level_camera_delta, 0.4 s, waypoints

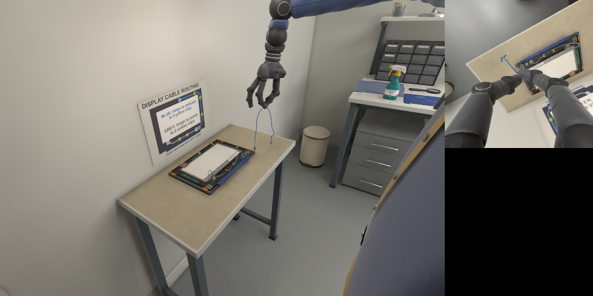R 167 369 954, -12 99 -3, -91 -12 -39, 17, tips 0 -5 175, 15 8 176, -15 61 178. Base. Camera 1468, -3 52 85, 100 5 0

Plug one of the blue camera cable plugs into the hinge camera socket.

R498501489502534501498t500501499i500499499m500501500
